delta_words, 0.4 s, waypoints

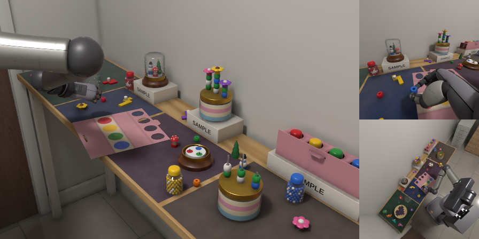R -281 528 1153, 7 68 73, 100 0 -10, 4, tips 13 28 104, 13 52 105, 6 38 53, -8 36 47. Base. Camera 609, 0 47 88, 100 -1 0

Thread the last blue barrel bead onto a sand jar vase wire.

R right 77 up 22 near 94 cw 19 close 4t501514496i502487496m500500500r500500500 B500500500
